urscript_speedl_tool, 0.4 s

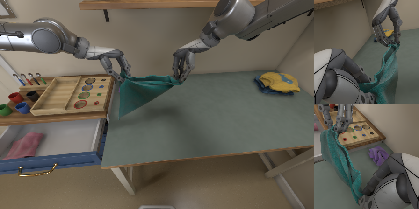R 89 288 410, -10 94 -33, -68 18 72, 1, tips 18 47 132, 18 64 135, 6 64 136, -11 53 130. L -123 289 411, 36 92 -16, -73 17 -66, 1, tips 18 -44 133, 25 -64 137, 6 -60 136, -11 -53 132. Base. Head 0 46. Camera 1391, 0 72 69, 100 0 0

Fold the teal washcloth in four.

speedl(in_tool([0.000, 0.000, 0.000, 0.00, 0.00, 0.00]), a=5) # right
rq_move(255) # right
set_thumb([0.000, 0.000, 0.000]) # right
set_index([0.000, 0.000, 0.000]) # right
set_middle([0.000, 0.000, 0.000]) # right
set_ring([0.000, 0.000, -0.002]) # right
speedl(in_tool([0.000, 0.000, 0.000, 0.00, 0.00, 0.00]), a=5) # left
rq_move(255) # left
set_thumb([0.000, 0.001, 0.000]) # left
set_index([0.000, 0.000, 0.000]) # left
set_middle([0.000, 0.000, 0.000]) # left
set_ring([0.000, 0.002, 0.000]) # left
set_base([0.000, 0.000, 0.000])
set_head([0.00, 0.00])
